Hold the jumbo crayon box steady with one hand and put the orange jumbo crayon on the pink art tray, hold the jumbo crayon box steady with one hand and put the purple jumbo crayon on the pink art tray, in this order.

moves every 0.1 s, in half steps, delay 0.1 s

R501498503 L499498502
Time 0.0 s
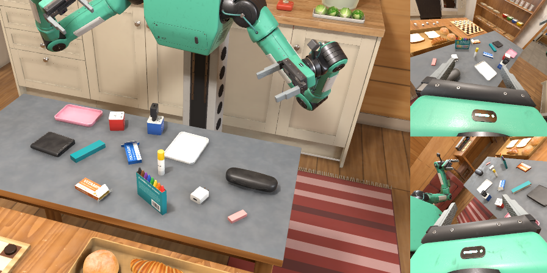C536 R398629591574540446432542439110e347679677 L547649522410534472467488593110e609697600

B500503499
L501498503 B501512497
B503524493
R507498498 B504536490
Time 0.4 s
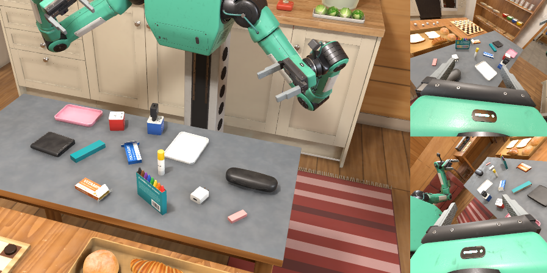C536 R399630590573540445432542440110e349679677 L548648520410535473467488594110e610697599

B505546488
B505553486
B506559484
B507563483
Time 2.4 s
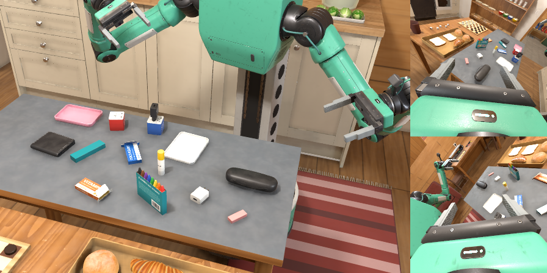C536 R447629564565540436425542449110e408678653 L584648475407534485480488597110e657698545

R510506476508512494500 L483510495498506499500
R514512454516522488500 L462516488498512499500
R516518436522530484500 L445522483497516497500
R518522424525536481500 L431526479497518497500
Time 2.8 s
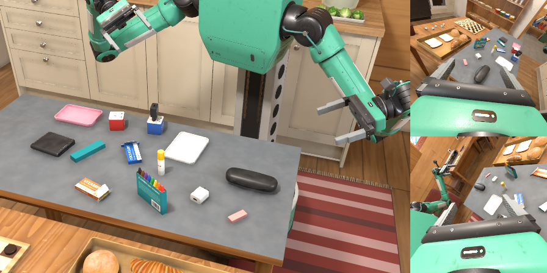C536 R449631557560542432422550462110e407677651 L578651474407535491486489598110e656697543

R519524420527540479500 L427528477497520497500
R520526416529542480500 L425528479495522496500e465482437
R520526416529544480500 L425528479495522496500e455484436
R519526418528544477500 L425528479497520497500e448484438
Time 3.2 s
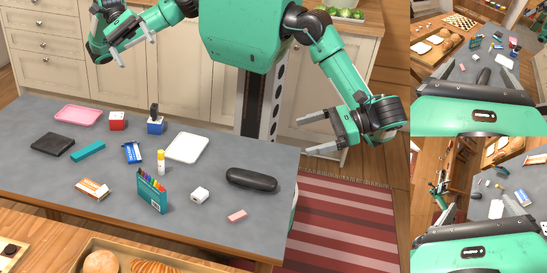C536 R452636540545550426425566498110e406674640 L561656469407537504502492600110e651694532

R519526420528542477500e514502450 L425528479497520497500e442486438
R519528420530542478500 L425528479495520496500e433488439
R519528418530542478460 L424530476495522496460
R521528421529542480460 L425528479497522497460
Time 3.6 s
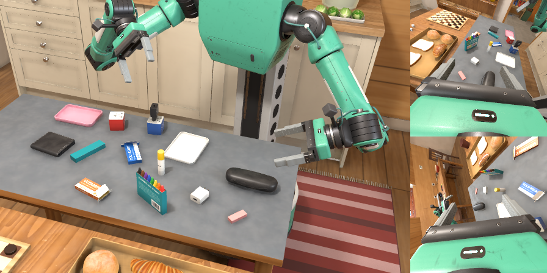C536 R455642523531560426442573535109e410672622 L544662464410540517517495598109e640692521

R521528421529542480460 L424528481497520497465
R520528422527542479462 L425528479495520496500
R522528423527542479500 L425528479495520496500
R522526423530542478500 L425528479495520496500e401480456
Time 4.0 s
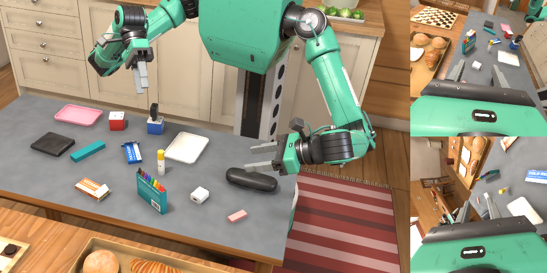C536 R459648506519571432469570565040e418669603 L527668459415543531533497594065e626689511

R521526425530542478500 L426530477497520497500e397478460
R523528426527542479500 L425530479497522497500e397470461
R521528425527542479500 L427528479495522496500e398462466
R522526423529542480500 L425526479495520496500e394456469
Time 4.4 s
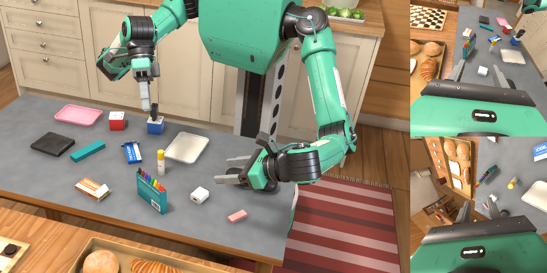C536 R464653489512583445502555583040e429664586 L511674454422546543548498588065e607685503

R524524424529542480500 L425528479495520496500
R525526426527542479500 L426534481495520494500
R525528428527542479500 L431536487495520496500
R523534434528542477500 L439542495497518497500
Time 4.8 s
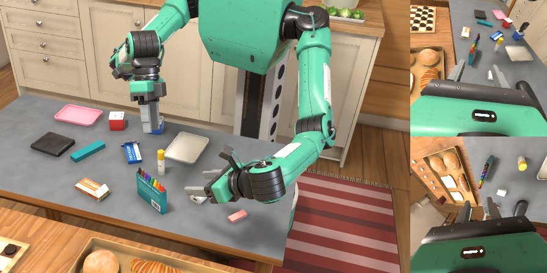C536 R468659473510591461537533587040e444656571 L494681449432550553561499579065e587674496

R523540440528542477500 L447548502497516497500
R518550455525538481500 L460550508497514497500
R516554469522534484500 L471546514497512497500
R509546484516524488500 L486534512
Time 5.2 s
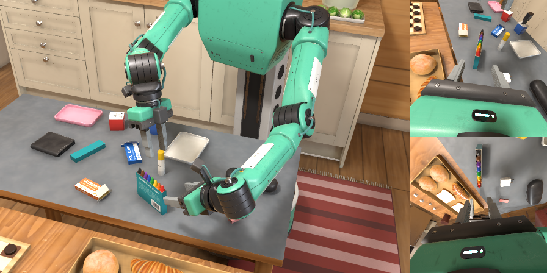C536 R472668462515596477564508576040e459645561 L484690450440552560570499571065e570663495

R506530494509514492500 L493520508498504499500
R503516499 L501512504
R503508499501502498500
R501504498500502500500 L502504501
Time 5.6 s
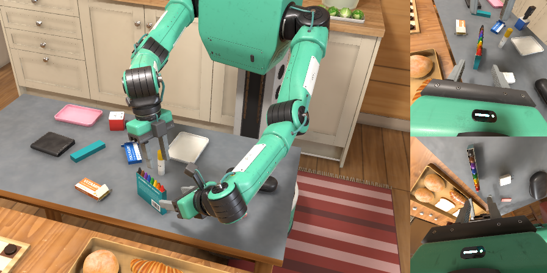C536 R473674461518597481571500570040e464644559 L482694451442553561572500569065e566661496

L502502501
R503502499
hold
hold
hold
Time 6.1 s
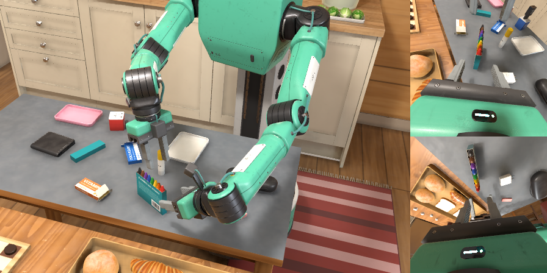C536 R473674461518597481572500569040e464644559 L482694451442553561572500569065e566661496

L504502501
L506502502
hold
hold
hold
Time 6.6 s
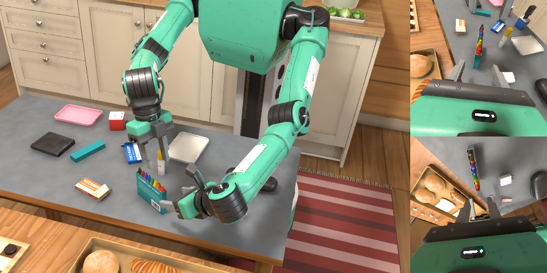C536 R473674461518597481572500569040e464644559 L482694451442553561572500569065e566662496

R503504499500500500490 L498504506
R503510499 L493510510
R503520497 L486518519
R504528495 L478526524
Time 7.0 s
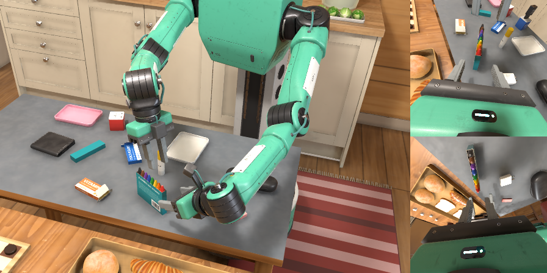C536 R473676461518596481572500569030e464644559 L481696453442553561572500569065e566663496

R504534495 L474532530
R504536495 L471532531498500499470
R503534497502502501500 L473532531
R505530497 L476528530
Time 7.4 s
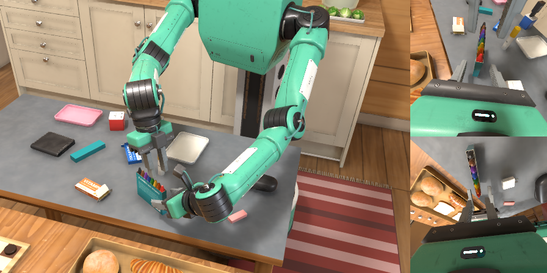C536 R473683460518597481572500569030e465647559 L474702459442554561572500569045e565668499

R505522497 L483520522
R503514497 L489514513
R503506497 L496506505
L501504503499502502500
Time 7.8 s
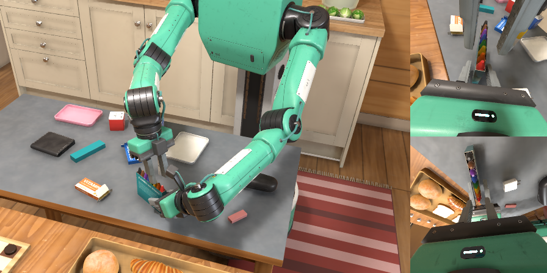C536 R473687460518597482573500569030e466648559 L470706463442554561572500569035e563671501

L504500501
hold
L504500501500500500497
hold
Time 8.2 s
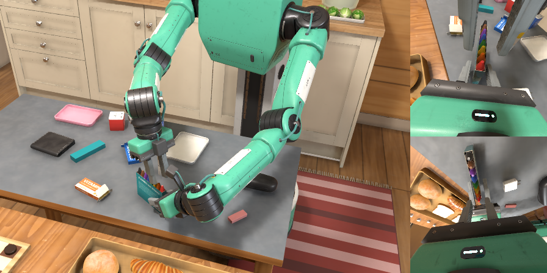C536 R473687460518597482573500569030e466648559 L470706463442554561573501568035e563671501

L502502501500500500497
hold
L501500503500500500497
hold
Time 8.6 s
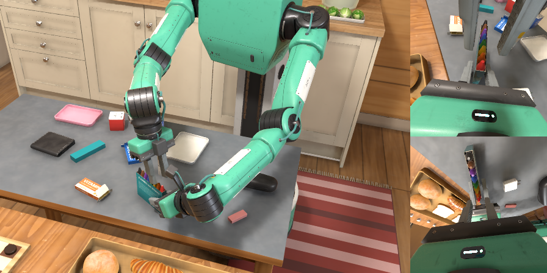C536 R473687460518597482573500569030e466648559 L470706463442554561573500568026e563671501

L504502501500500500497
hold
L504500501500500500497
hold
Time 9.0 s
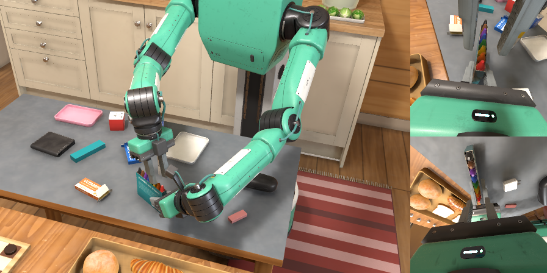C536 R473687460518597482573500569030e466648559 L470706463442554561573500568020e563671501

L502502501502500501497
L502502501
L502500501500500500497
L504500501
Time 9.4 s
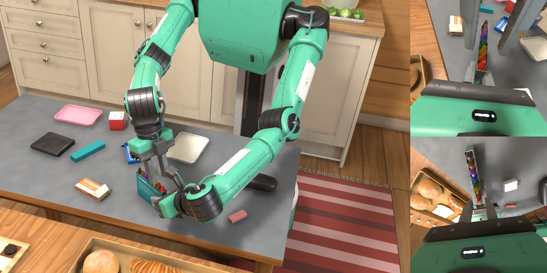C536 R473687460518597482573500569030e466648559 L470706463442554562573500568015e562670501

hold
hold
R503504499500500500494
R503508499
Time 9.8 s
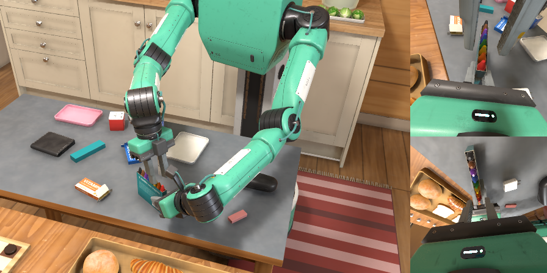C536 R473687460518597482573500569030e466648559 L470706463442554561573500568016e563671501

R501514498
R500520500
R502522501
R503522499
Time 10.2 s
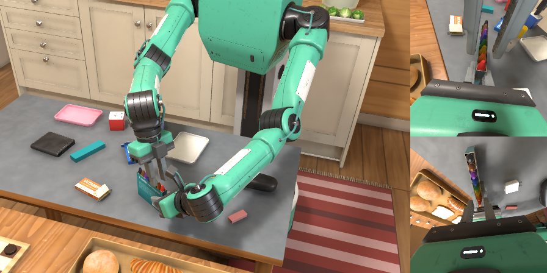C536 R473690460518597482573500569024e466650560 L470706463442554561573500568016e563671501

R503516499498498499500
R503510499
R503506499
hold
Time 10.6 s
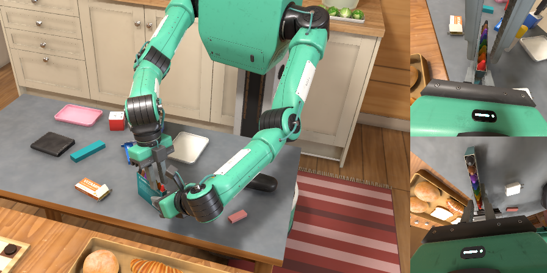C536 R473693460518596481572500570024e465652560 L470706463442554561573500568016e563671501

R503502499499500502476
hold
hold
hold
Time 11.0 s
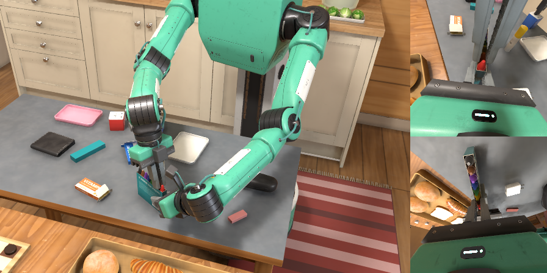C536 R473693460518596481572501570009e465652561 L470706463442554561573500568016e562670501

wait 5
R503496499
R503490499
R503482499
R503474499e479500506
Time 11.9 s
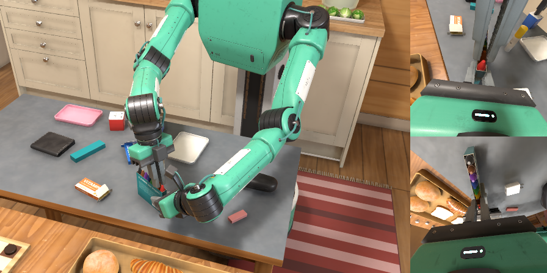C536 R473691460518597481572501569009e465652560 L470706463442554561573500568016e562670501

R503462499e480494502
R503450499
R504444499
R504440499
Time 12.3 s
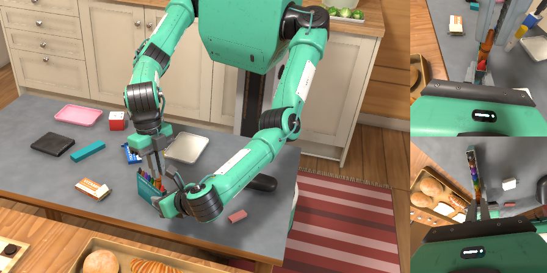C536 R473682460518596481572501570009e465649560 L470706463442554561573500568016e562670501

R503440499
R503446499
R504458499503500499500
R504470499
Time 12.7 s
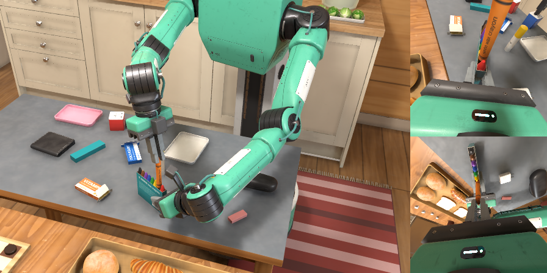C536 R473670460518596481572501569009e465642558 L470706463442554561573500568016e563670501

R503486499
R501496498
hold
hold
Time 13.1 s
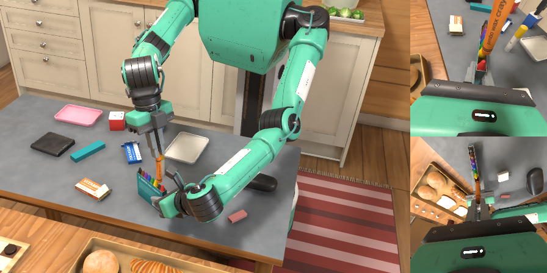C536 R473667460518597482572500569009e465638558 L470706463442554561573500568016e562670501

hold
hold
R505502497
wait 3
R495500509501492504500
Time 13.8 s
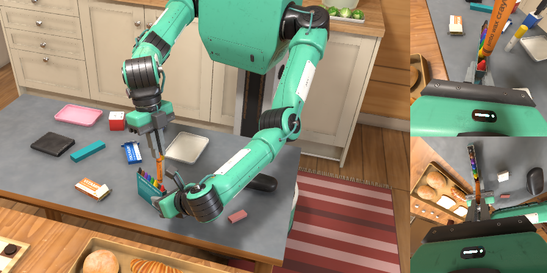C536 R473667460518597482572500569009e466638558 L470706463442554561573500568016e562670501

R484500524502480507500
R467500546505464512500
R450498566507448517500
R439496581508436521500e394520551
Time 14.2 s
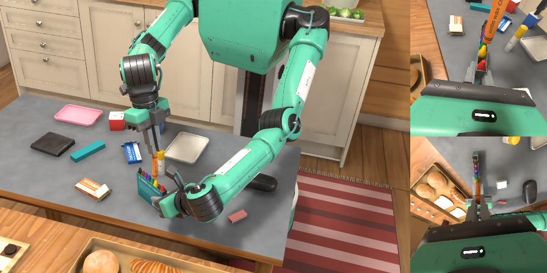C536 R469667465515598485561503579009e460641560 L470706463442554561573500568016e562670501

R433496588509430524500e374498568
R430498591507428525500e362474578
R430500591505428525500e359458596
R430502591500428525500e365458609
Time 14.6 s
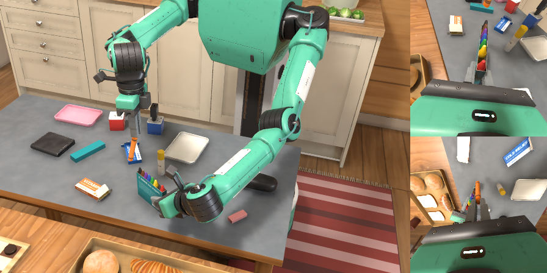C536 R454666484502600494514505599009e439640570 L470706463442554562573500568016e562670501

R430506591497428524500e376478621
R430510589491428522500
R432512584487428521500
R433514582485428521500
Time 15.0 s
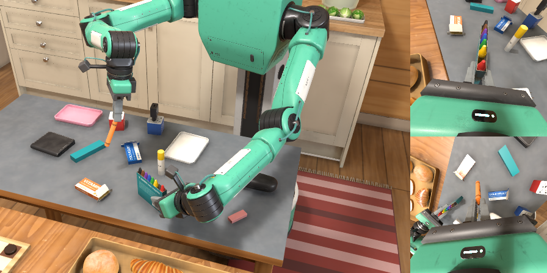C536 R438667503488599488460507591009e416634591 L470706463442554561573500568016e563670501

R432514584485428521500
R436514583483430520500e435534666
R436514583482428517500
R438514583479428512500
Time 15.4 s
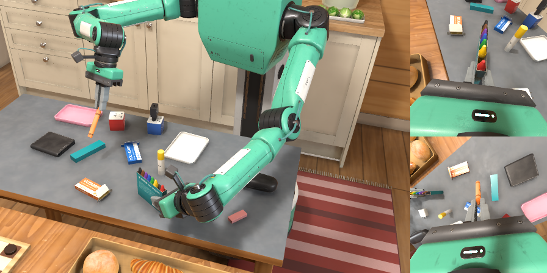C536 R423670521485594468418506557009e400639619 L470706463442554561573500568016e562670501

R440512584477428507500
R442512585476428503500
R444512585475428499500
R447510584475430494500
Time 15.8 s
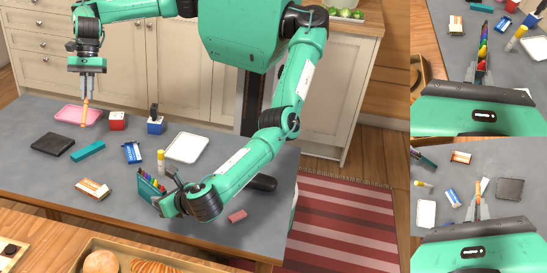C536 R409673539502586449400505505009e395642654 L470706463442554561573500568016e562670501

R447510582475432492500
R449512583475432492500
R451514583475432492500
R453524582477434493500
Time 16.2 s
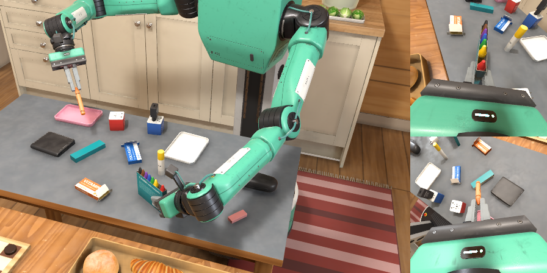C536 R397676558535575444411507454009e398641677 L470706463442554561573500568016e562670501

R458540579480436492500
R467558565484446491500
R476572549490458491500
R485576535494466492500
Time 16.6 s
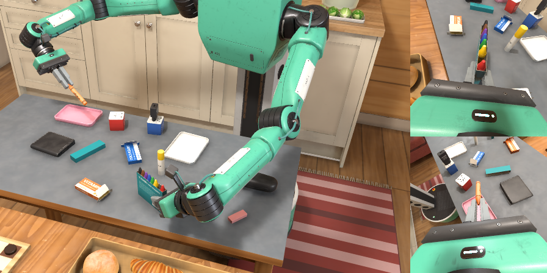C536 R387683574563563454441501420009e399644680 L470706463442554561573500568016e562670501

R491574529495472494500
R497556518499482497500e497526463
R501534511501490498500e496512472
R501514504500494500500e498508479
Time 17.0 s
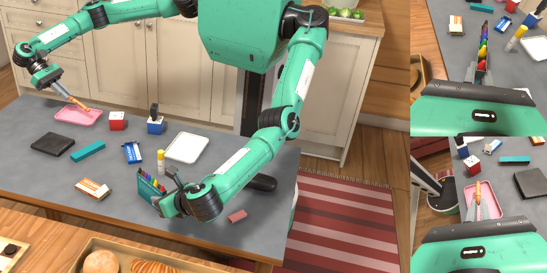C536 R383698581574558466458500409009e399650674 L470706463442554561573500568016e562670501

R503506503
R504504501
hold
hold
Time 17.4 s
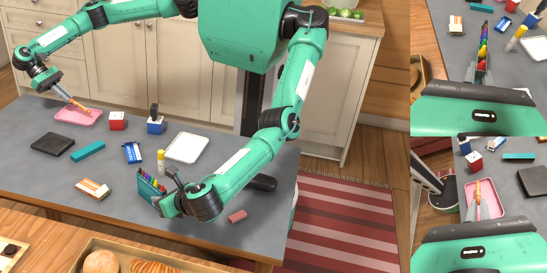C536 R383700582575557468460500408009e398650673 L470706463442554561573500568016e562670501

hold
R504504499
R504510501
R504522501500502500500
R506532502
